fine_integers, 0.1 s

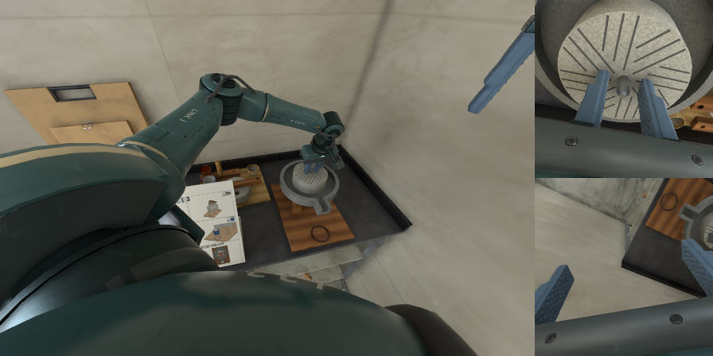R 411 -67 572, 0 0 -100, 0 100 0, 110. L 580 238 201, 13 16 -98, -79 61 0, 30. Base. Head 39 45. Camera 92 52 654, 55 45 -71, 63 -77 0
41091,-6732,57158,1,31414,2,11000,58034,23796,20107,-12953,26524,1360,3049,0,0,0,6873,7866

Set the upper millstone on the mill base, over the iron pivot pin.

41096,-6741,57138,4,31413,4,11000,57634,24463,21945,-13477,26274,1403,3049,2,-5,-2,6866,7864
